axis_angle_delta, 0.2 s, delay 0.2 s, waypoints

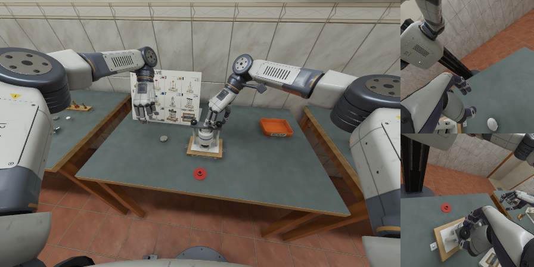R 564 -50 177, 1 -1 -100, -55 83 -1, 31, tips 16 24 124, 24 71 125, 6 69 125, -10 42 57, -22 42 52. L 568 254 193, -1 0 -100, 100 6 -1, 36, tips 15 -21 124, 23 -72 125, 6 -72 125, -10 -40 66, -21 -39 60. Base. Head 3 45. Camera 132 4 541, 71 4 -70, 6 -100 0

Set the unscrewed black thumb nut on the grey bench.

right position: -0.1 0.0 0.1; rotation: 0.01 -0.01 -1.00 66.1; gripper: 3.4; thumb: 0.0 -0.2 0.0; index: 0.0 0.1 0.0; middle: 0.0 0.2 0.0; ring: 0.0 -0.2 0.7; little: 0.1 -0.2 0.7
left position: 0.0 0.1 0.0; gripper: 3.7; thumb: 0.0 0.0 0.0; index: 0.0 0.0 0.0; middle: 0.0 -0.1 0.0; ring: 0.0 0.0 0.0; little: 0.0 0.0 0.0
base: 0.0 0.0 0.0
head: -0.1 0.0
